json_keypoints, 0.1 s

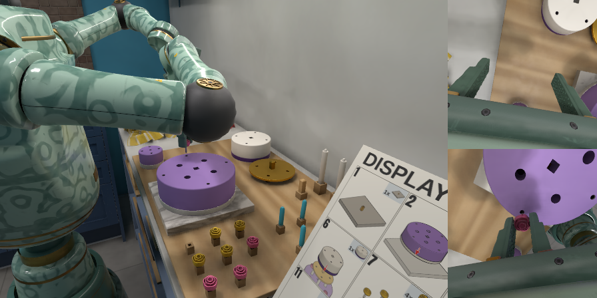R 382 -26 148, 0 0 -100, -63 -77 0, 21. L 447 190 192, 34 3 -94, 9 -100 0, 91. Base. Camera 256 -721 431, 29 87 -40, 95 -32 -1
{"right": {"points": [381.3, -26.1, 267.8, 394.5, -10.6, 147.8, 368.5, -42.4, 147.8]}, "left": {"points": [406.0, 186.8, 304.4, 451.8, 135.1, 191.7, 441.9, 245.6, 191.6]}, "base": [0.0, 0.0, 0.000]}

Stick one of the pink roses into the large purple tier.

{"right": {"points": [380.4, -25.9, 261.5, 387.1, -18.5, 141.5, 374.4, -33.9, 141.5]}, "left": {"points": [406.0, 186.6, 304.5, 451.8, 134.9, 191.7, 441.9, 245.5, 191.6]}, "base": [0.3, 0.0, 0.000]}
